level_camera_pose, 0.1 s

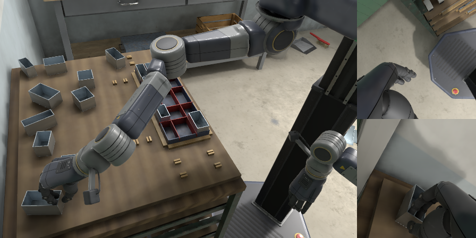R -250 636 352, -17 99 -1, -98 -17 -5, 6, tips 15 35 124, 24 56 125, 7 58 125, -10 40 66, -21 39 60. L 458 756 476, 59 76 27, 64 -64 43, 96, tips 15 12 123, 21 -106 124, 4 -106 125, -13 -107 122, -28 -104 102. Base. Camera 1576, 5 70 71, 100 -6 0
R437659338483599499402483495006t500500500i500500500m500500500r500500500l500500500 L615689369559576527564436543096t500500500i500500500m500500500r500500500l500500500 B500500500

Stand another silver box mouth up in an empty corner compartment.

R437659338483599499402483495000t500503500i500495500m500496500
